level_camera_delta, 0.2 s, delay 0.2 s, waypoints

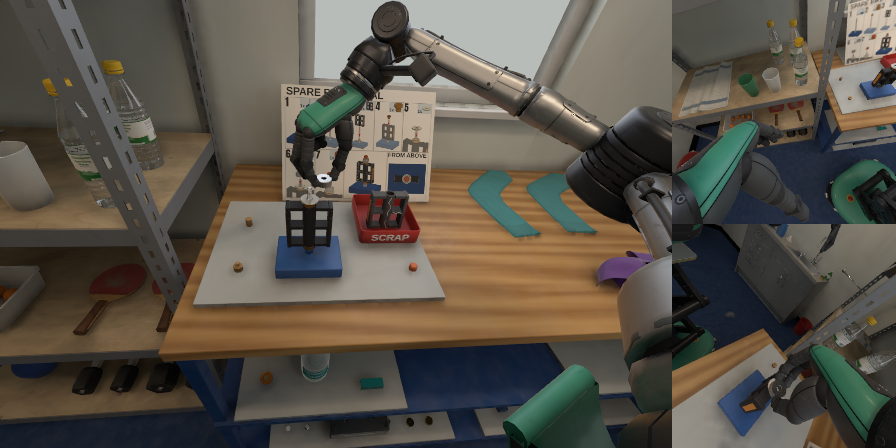R -6 228 408, 0 100 -1, -91 0 -42, 20, tips 15 27 125, 24 63 126, 6 61 125, -10 42 56, -22 42 51. L -463 79 46, 40 91 -15, 33 -29 -90, 96, tips 15 12 123, 21 -106 124, 4 -106 125, -13 -107 122, -28 -104 102. Base. Head -28 32. Camera 1287, 4 63 78, 100 -7 0

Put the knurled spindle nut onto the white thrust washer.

R482502500501502500486t502513497i498492498m500495498r500499501l500500500 L501500499500500500500 B500500500
